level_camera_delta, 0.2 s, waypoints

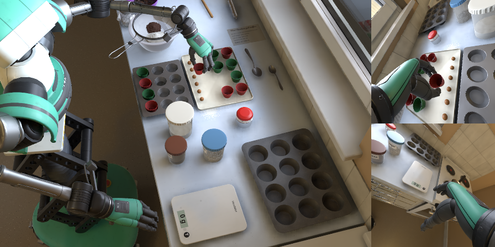R -172 1145 482, 0 100 0, 100 0 10, 96, tips 15 -12 123, 21 106 124, 4 106 125, -13 107 122, -28 104 102. L 31 1259 1168, 0 100 0, -78 0 62, 39, tips 15 -19 124, 24 -73 126, 6 -73 125, -10 -40 65, -21 -39 58. Base. Camera 1338, -2 82 58, 100 2 0

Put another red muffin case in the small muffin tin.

R500500500 L448500510499499501498t500500500i500501500m500501500r500500500l500500500 B500500500
